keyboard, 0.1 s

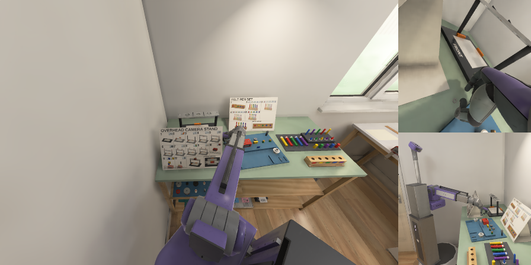R 187 809 724, 0 100 0, -64 0 77, 5, tips 17 30 104, 18 64 105, 6 36 86, -8 31 78, -18 32 70. Base. Head -49 44. Camera 1668, 0 69 72, 100 0 0

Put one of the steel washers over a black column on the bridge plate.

> f2 e1 x2 index 0 -1 0 ring -1 0 -1
